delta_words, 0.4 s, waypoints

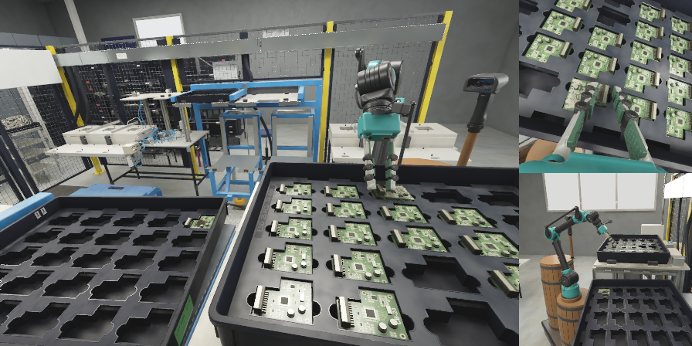R 264 267 467, -10 79 -61, -99 -4 11, 28. Camera 1583, -2 44 90, 100 6 0

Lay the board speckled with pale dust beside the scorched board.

R left 1 close 28
